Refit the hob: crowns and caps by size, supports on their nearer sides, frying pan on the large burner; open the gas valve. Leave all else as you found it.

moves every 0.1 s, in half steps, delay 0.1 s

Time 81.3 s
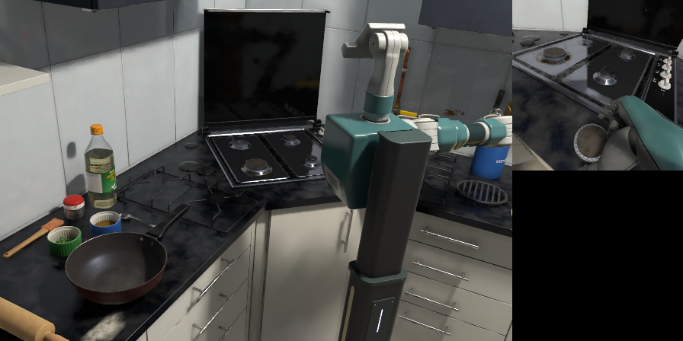C527 R599709654458587474449500586055t515499625i515595625m506543574r490540566l478539560e698637605

R495508495
R495510495
R495510495
R497510497
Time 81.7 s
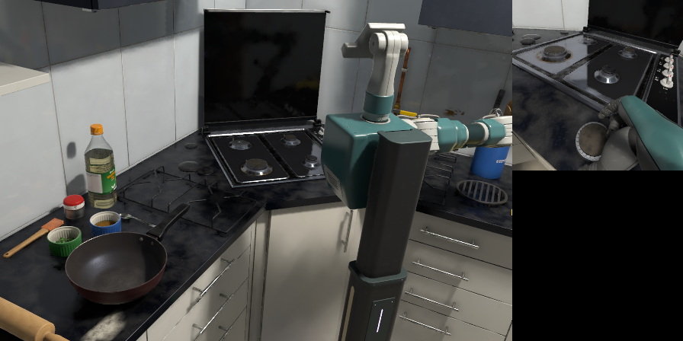C527 R598711653458587474449500586055t515499625i515595625m506543574r490540566l478539560e697638606

R499508496
R499508496
R497500497
hold
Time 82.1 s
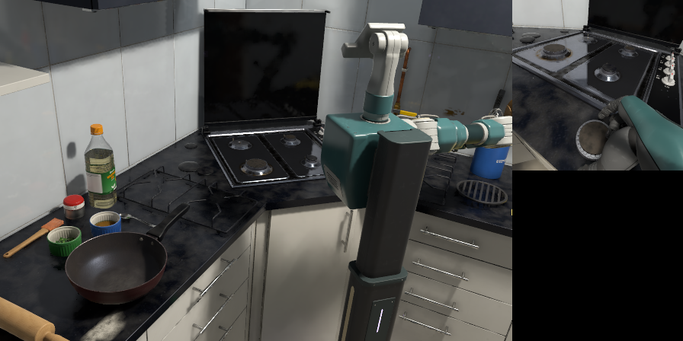C527 R598712653458587474449500586056t516499625i516595625m506543574r490540566l478539560e697638607

R497498497t499500500
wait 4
R497498497
R497496497t500502500i500497500
Rt500504500i500495500
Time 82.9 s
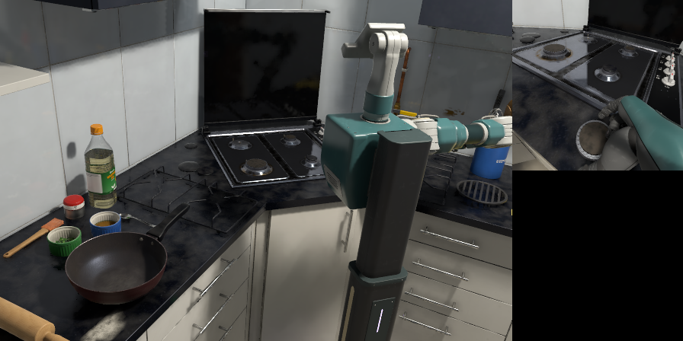C527 R598712653458587474449500586055t515499625i516595625m506543574r490540566l478539560e697638607

Rt500504500
Rt500504500i500495500
Rt500504500i500495500
Rt500504500i500495500
Rt500504500i500495500
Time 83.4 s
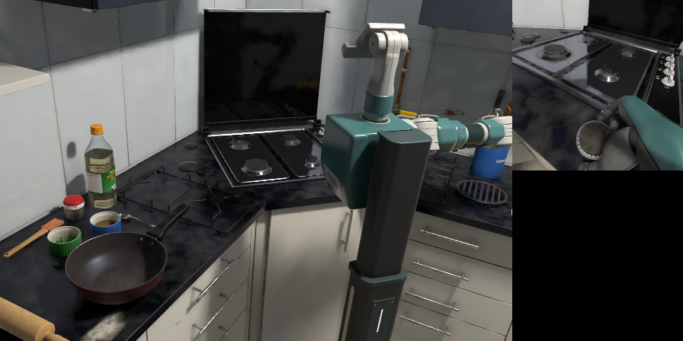C527 R598712653458587474449500586044t515506625i516586625m506543574r490540566l478539560e697638606

Rt500504500i500495500
Ri500495500
Rt500503500i499500500
Rt500504500i500496500m500500499
Rt500509500i500490500m500500497r500500497l501500497
Rt500513499i501484498
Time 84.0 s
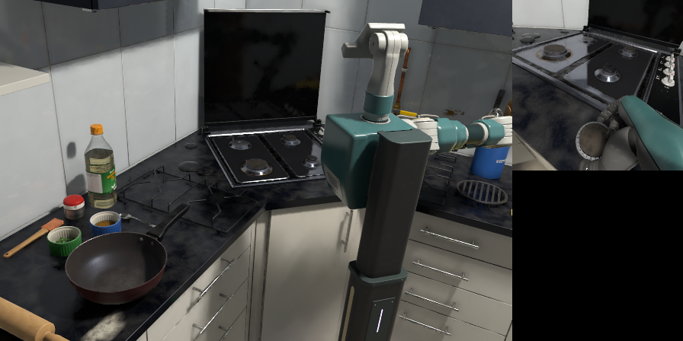C527 R598712653458587474449500586039t515509625i515582626m507543573r490540565l479539559e697638606

Rt501513499m500500497r500500497
Rt501516499i501485498m500500497r500500497l501500497
Rm500500497r500500497
Rm500500497r500500497
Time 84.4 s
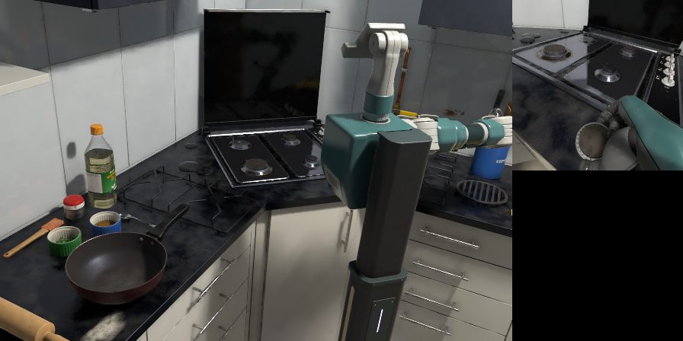C527 R598712653458587474449500586039t515508625i515580625m507543569r490540561l479539555e697638606

R499498496m500500497r500500497l500500498
R501488498500504500500
R502474500500512500500m500500497r500501497l500501498
R507458502500520500500
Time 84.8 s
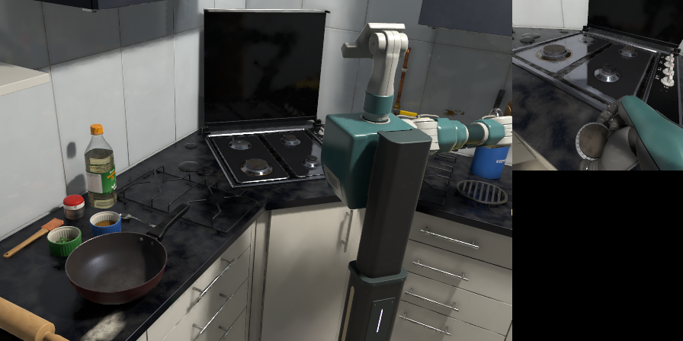C527 R598710653457587475451500587039t515508625i515580625m507544566r490540559l479539553e698637605

R509444504500526500500
R514440507500532500500m500501498r500501499l500501499
R519442510500534500500
R527450516500536500500
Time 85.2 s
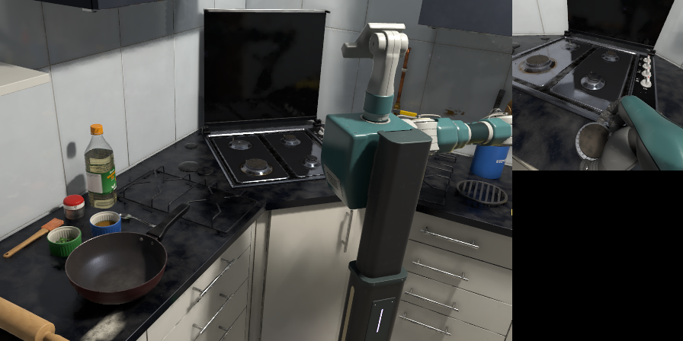C527 R602697656452587486472500596039t515508625i515580625m507544563r490541557l479541552e701633599

R532462521500536500500m500501499r499501499l500501499
R539474525500534500500
R546482530500534500500
R552492535500534500500
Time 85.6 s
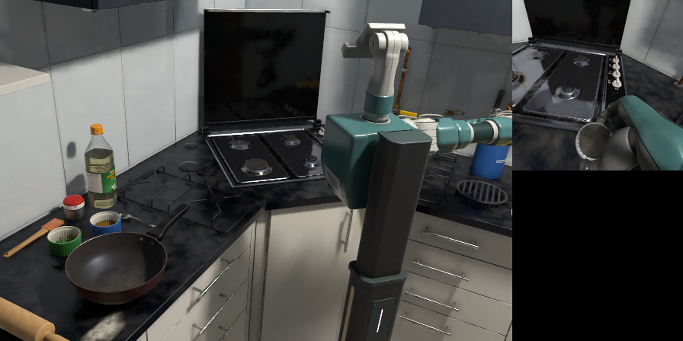C527 R611691662450587499498500600040t515508625i515580625m507545563r490542556l478542551e702630593

R554498536500534500500
R557500538500536500500
R557500538502536500500
R552500537501532498500
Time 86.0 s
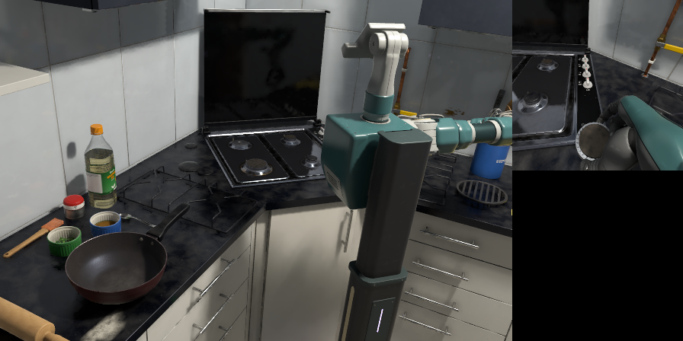C527 R622691670451586510521500598040t515508625i515580625m507545562r490542556l478542551e703629590

R547500532500528498500
R534498522500522500500
R522498513500516500500
R510498506
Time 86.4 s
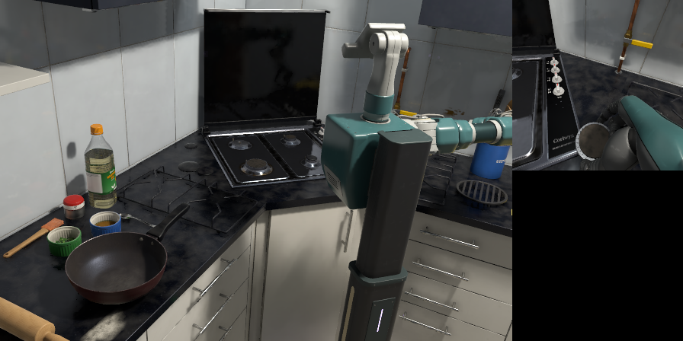C527 R631691676454586519539500592040t515508625i515580625m507545562r490542556l478542551e703628590

hold
hold
hold
B500500503
B501501510
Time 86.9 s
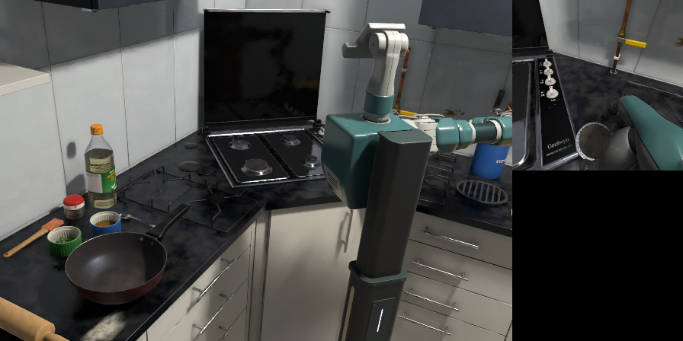C527 R632691677454587520541500591040t515508625i515580625m507545562r490542556l478542551e703629590

B502503521
R498500499t500516499i502486499r500501500 B504505533
B505507544
B505508554
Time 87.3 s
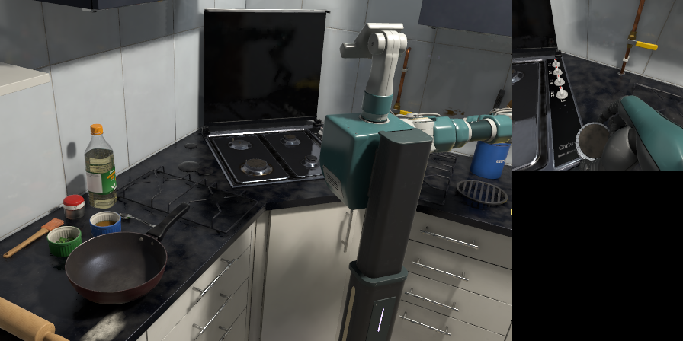C527 R621691680453587517534500594039t514509625i515581625m507545562r490542556l478542551e696629601

B506509562
B507509568
B507510573
B507511577
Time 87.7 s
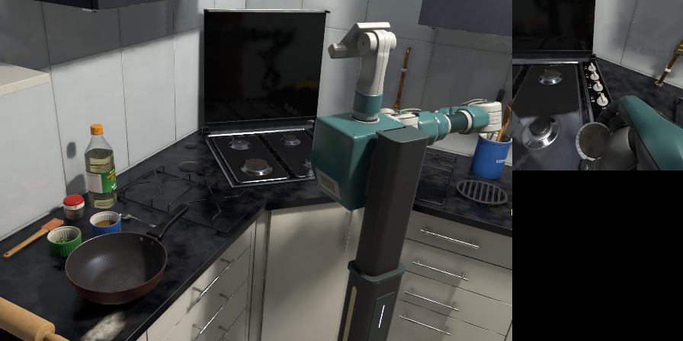C527 R589691686451587508516500599039t514509625i516581626m507545562r490543556l478542551e678629623

B507512580
B508512581
B508512580
Rt503516499 B507511577
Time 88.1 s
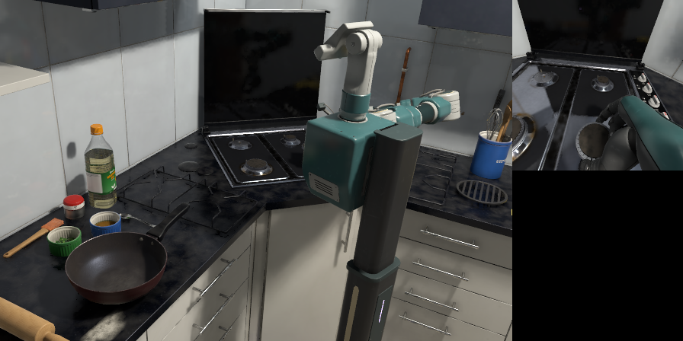C527 R550691684450587496492500600039t514509625i516581626m507545562r490543556l478542551e650629644

B507510572
B506509566
B506508559
B505507550
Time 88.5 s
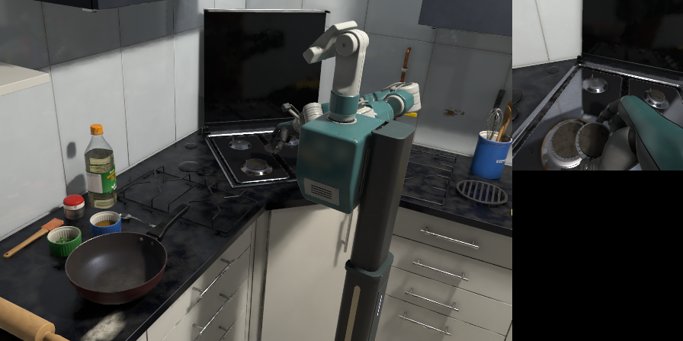C527 R513691673453587484469500595039t515509625i516581626m507545562r490543556l478542551e624628655

B504506540
B503504530
B502503519
hold
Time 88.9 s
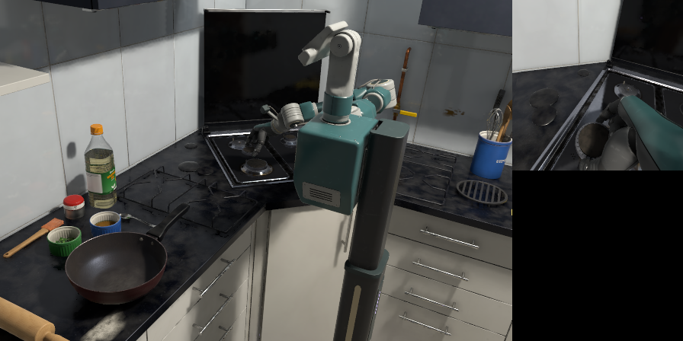C527 R499691667454587480461500592039t515509625i516581626m507545562r490543556l478542551e611628659

hold
hold
R502500516500506500500 B500500501
R503500536500512500500
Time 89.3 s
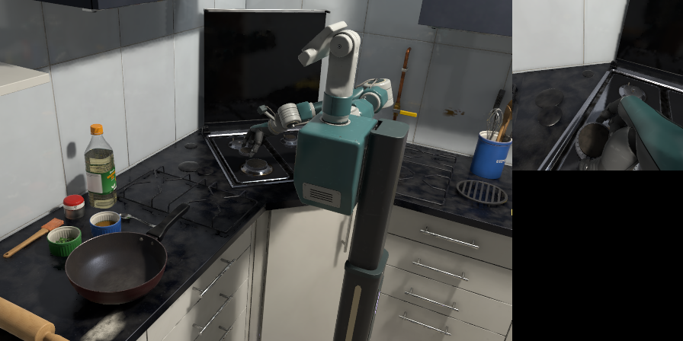C527 R499691667454587480461500592039t515509625i516581626m507545562r490543556l478542551e611629659

R505502565500518500500
R507502587502524500500
R508504601502528500500
R509504605500530500500
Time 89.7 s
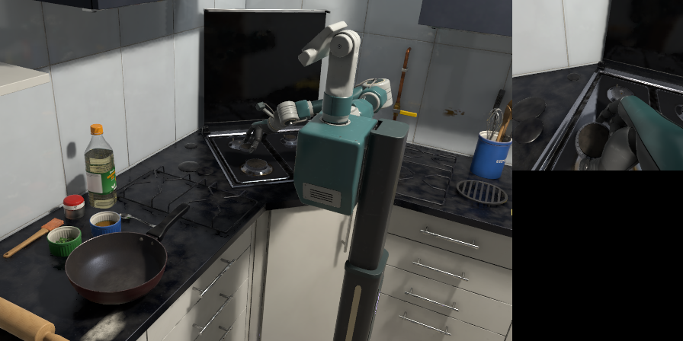C527 R499691682452587487475500597039t515509625i516581626m507545562r490543556l478542551e609629660

R510504609500532500500
R510502607502532500500
R509506605502532500500
R509512603502532500500
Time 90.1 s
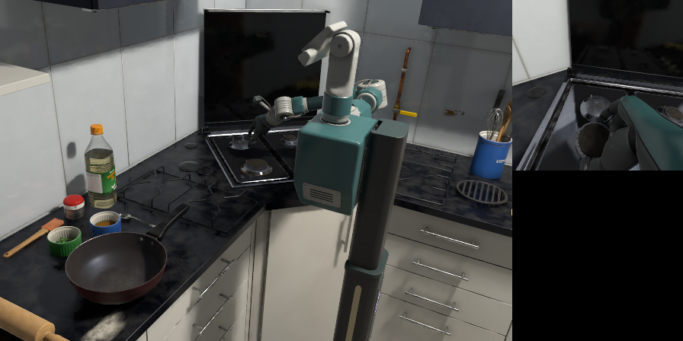C527 R501693706450587498497501600039t515509625i516581626m507545562r490543556l478542551e604631662

R509526588502530500500
R506538568502526501500
R505540544502520501500
R502532524502514500500
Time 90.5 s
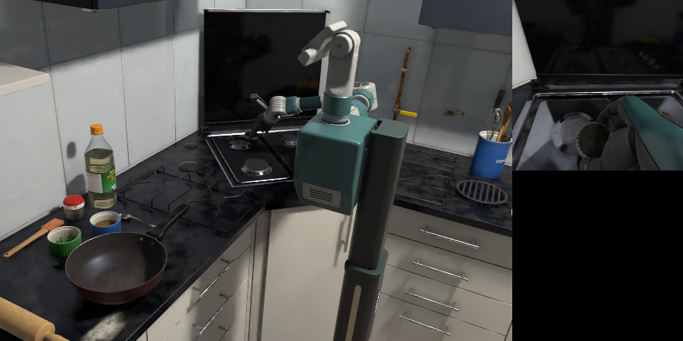C527 R503699724450586508517501598039t515509625i516581626m507545562r490543556l478542551e597635665

R502518508
R502506500
hold
hold
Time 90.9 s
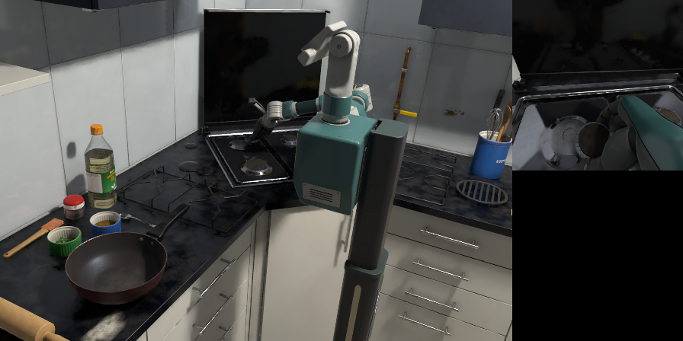C527 R503703727451587511522500598039t515509625i516581626m507545562r490543556l478542551e595636666

R482496502
R465496507
R450500508
R453504509t500515499e451514510
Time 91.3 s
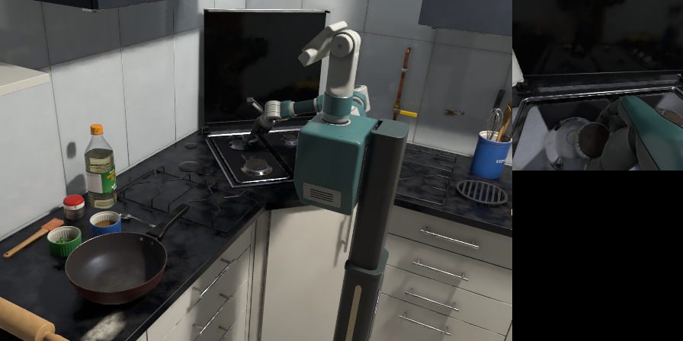C527 R497703728451587511521500598039t515509625i516581626m507545562r490543556l478542551e590639667

R465512509
R481516505
R494512501
hold
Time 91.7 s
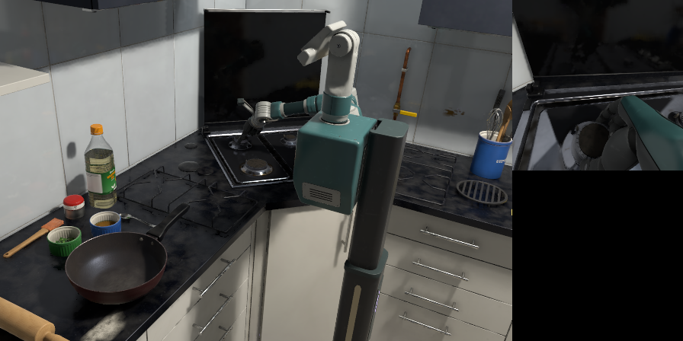C527 R492706730452587510521500598039t515509625i516581626m507545562r490543556l478542551e584641668

hold
R501498496
hold
R500502498
R500504500
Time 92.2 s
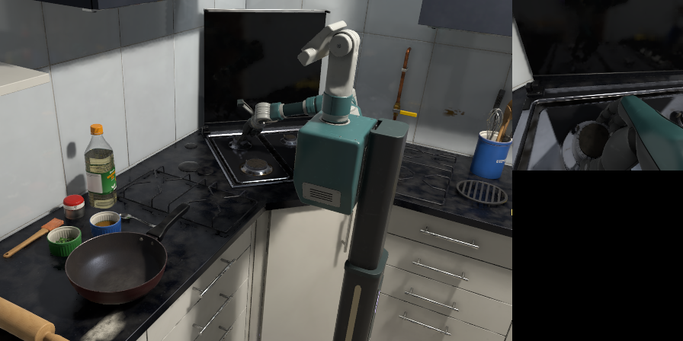C527 R491707730451587511522500598039t515509625i516581626m507545562r490543556l478542551e583641668

R500506500
R500506500
R500506498
R501506498
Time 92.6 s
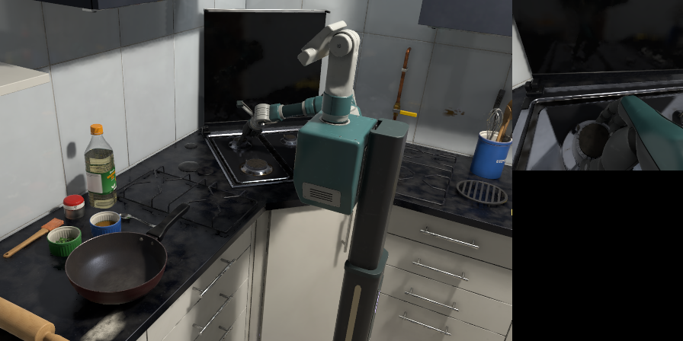C527 R491708731451587511522500598039t515509625i516581626m507545562r490543556l478542551e583642668

R501504498
R501498498
hold
hold
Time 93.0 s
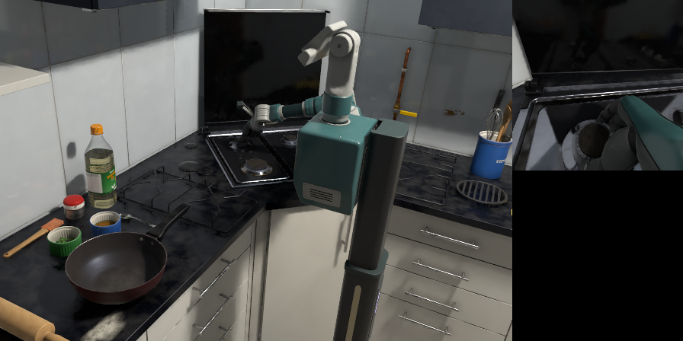C527 R491708731451587511522500598039t515509625i516581626m507545562r490543556l478542551e583642668

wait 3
R497498497
R493500498
R500500500
R508502500t502515499
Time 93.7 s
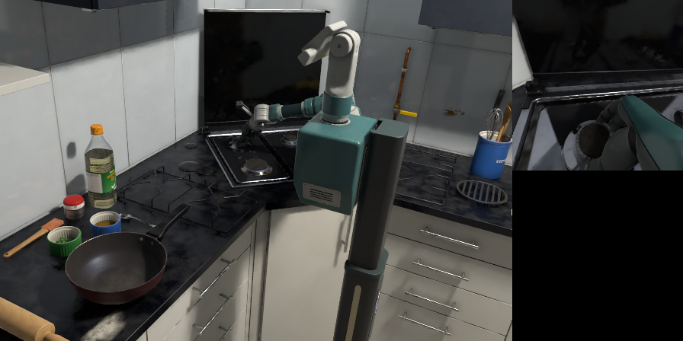C527 R491708731451587510521500598039t515509625i516581626m507545562r490543556l478542551e582642668

R509502496
R503502489
R500502492
R498502499t498515499
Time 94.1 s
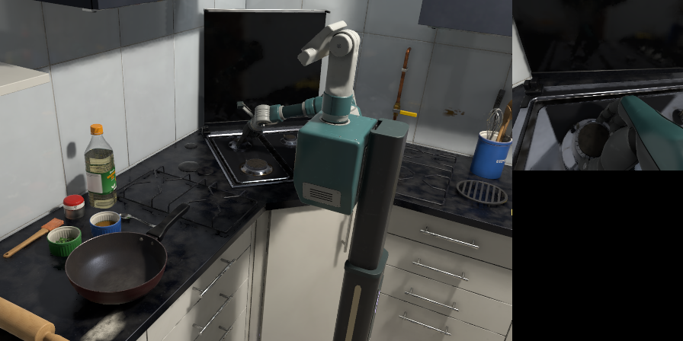C527 R492709731451587511522500598039t518509625i516581626m507545562r490543556l478542551e583642668

hold
R500500498t498511499i500489499
R500500498t500504500i500496500
Rt501500500i500501500
Rt501499500i501502500
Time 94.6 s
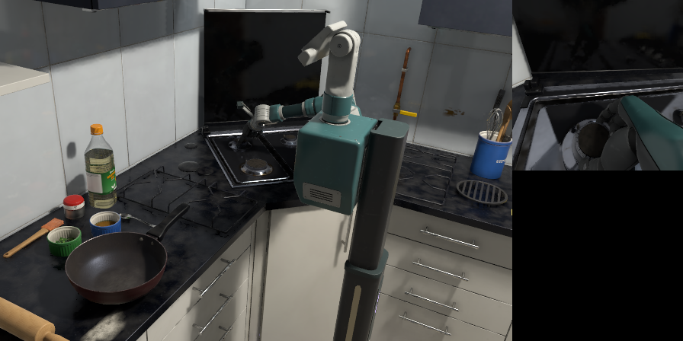C527 R491709731451587510522500598040t517508625i515582626m507545562r490543556l478542551e583642668

Rt500498500i500502500
Rt500497500i500502500
Rt499494500i500506500m500499502r500499501l500499501
Rt498488500i500511500m500499505r500497503
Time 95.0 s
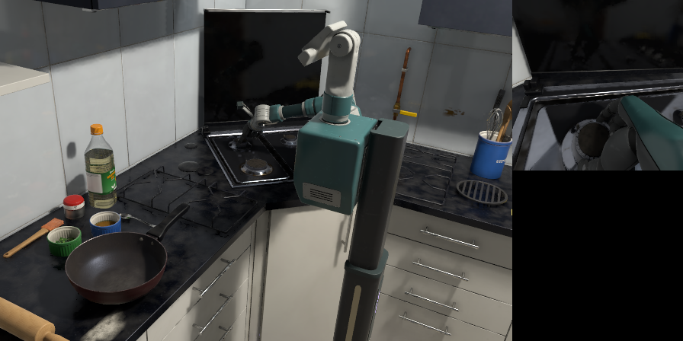C527 R491709731451587510522500598044t518507625i516585626m507545563r490543556l478542551e582642668

Rt497488500m500499506r500498506l501498505
Rt498495500m500500506r500499504l501499503
R501496498t499502500m500500506r500500503l501499506
R501488498m500499505r500500502l500499504
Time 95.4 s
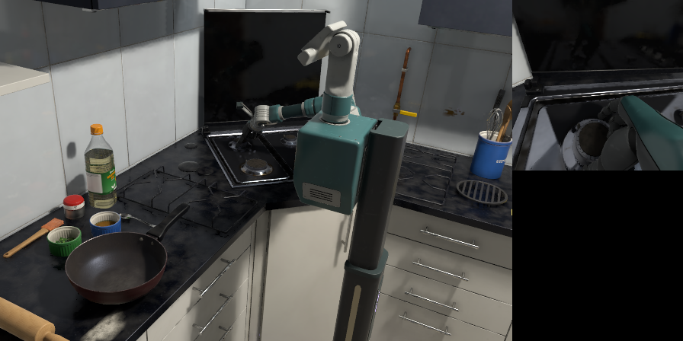C527 R491709731451587511522500598058t515496625i515595626m507544571r490540561l479540555e582642668

R503476497r500500502l500499504
R511466495m500500502r500500502l500500502
R517462494r500500502
R515474494r500500502
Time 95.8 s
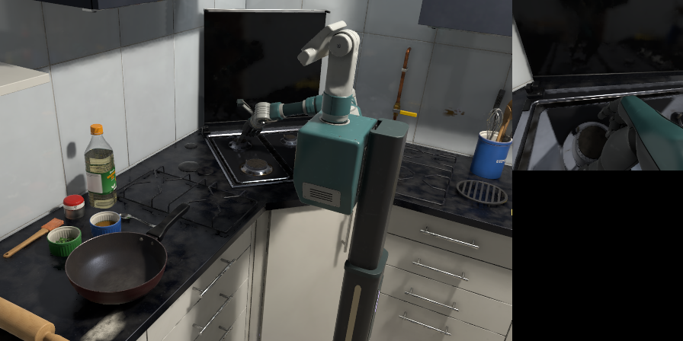C527 R493704731451587511522500598056t515498625i515595626m507543574r490540564l478539559e586640668

Rr500500502
hold
R500498498
hold
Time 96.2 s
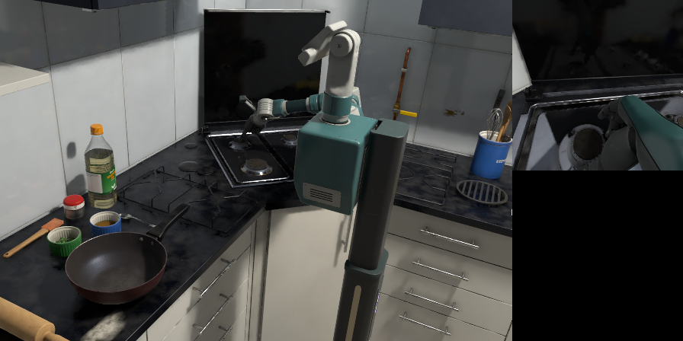C527 R494702730451587511522500598056t515498625i515595626m507544574r490540566l478539559e586639668

Rt500499500i500502500
Rt500496499i500505499
Rt500492499i500508499
Rt500491498i500508498
Rt500493499
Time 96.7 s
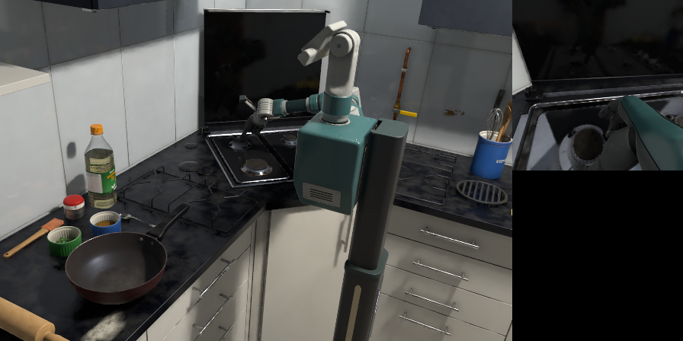C527 R494702730451587511522500598065t515493624i515602625m507544574r490540566l478539559e586639668

hold
Ri500501500
hold
hold
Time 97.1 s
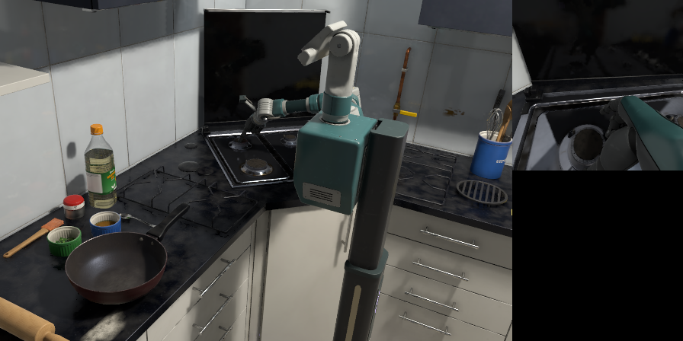C527 R494702730451587511522500598072t515488623i515606624m507544574r490540566l478539559e586639668

hold
R498482492500502500500t500503501i500498501
R493464481500502498500t500508502i500492502
R482454459500502498500t500511501i500489501
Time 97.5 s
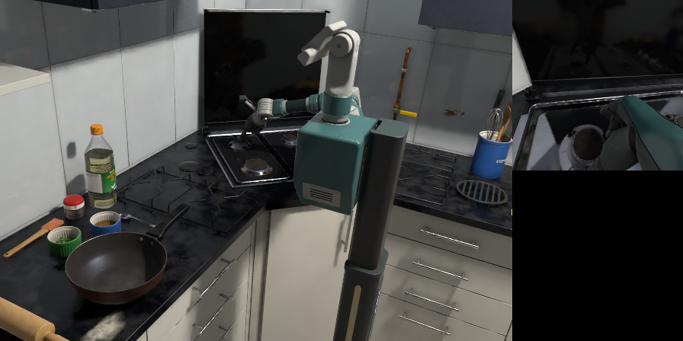C527 R493700730451587511522500597070t515489623i515604624m507544574r490540566l478539559e587639668

R472458435499502496500t500512501i500488501
R463474414501502494500t500509498i500491497
R458490403501502494500i500495498
R455498400499504496500i500498497
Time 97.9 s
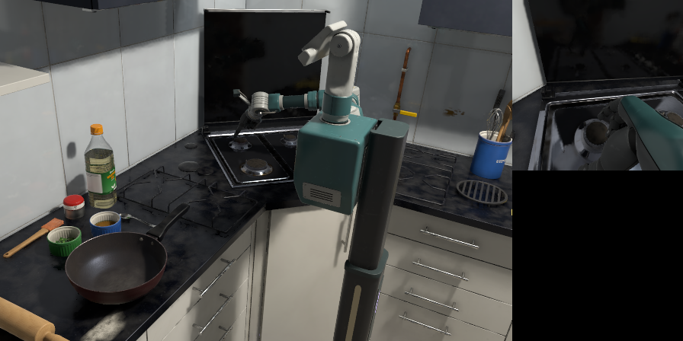C527 R487693715455588511524500597048t515503624i515589624m507544574r490540566l478539559e583639668

R455498400499504496500t500503499i500498500
R455498400499502496500t500506501i500494500m500500498r500500498l501500499e445508503
R455498400499502496500t504500499i499500500m499500500r500501500l501500500
R457498399499502494500t503498499r500500501
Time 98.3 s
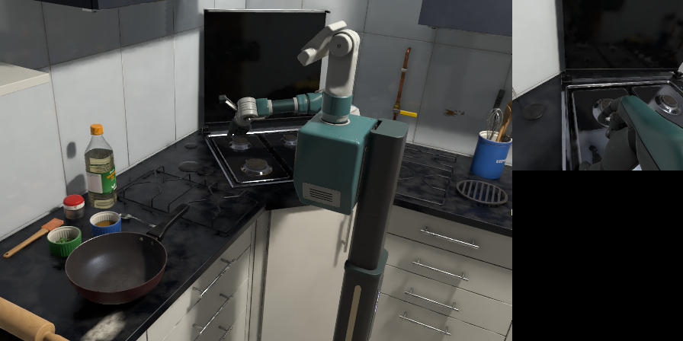C527 R477693695458590512526499597042t515508623i515585623m506544573r490540565l479539559e572641669

R457502399497502495500t501497498m500500501r500500501l500500501
R458512405497502495500t498499499
R463524414499502496500
R470538429499502496500t498500500
